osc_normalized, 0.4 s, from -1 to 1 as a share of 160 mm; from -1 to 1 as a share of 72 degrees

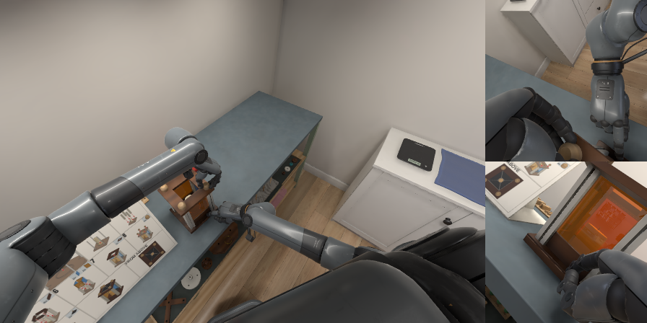R 485 -74 4, 22 25 -94, 63 70 34, 0, tips 35 77 94, 30 110 121, 6 40 65, -13 37 60. L 544 -44 202, -1 31 -95, -7 95 31, 18, tips 17 -29 123, 25 -62 125, 6 -64 124, -13 -40 60. Base. Camera 120 -27 800, 61 -23 -76, -35 -94 0

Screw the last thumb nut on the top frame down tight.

[0.000, 0.000, 0.000, 0.000, 0.000, 0.000, 1.00, 0.000, 0.000, 0.000, 0.000, 0.000, 0.000, 0.000, 0.000, 0.000, 0.000, 0.000, 0.000, 0.002, 0.007, -0.008, -0.004, 0.004, -0.704, 0.95, 0.000, 0.000, 0.000, 0.000, 0.000, 0.000, 0.000, 0.000, 0.000, 0.000, -0.006, -0.005, 0.000, 0.000, 0.000]
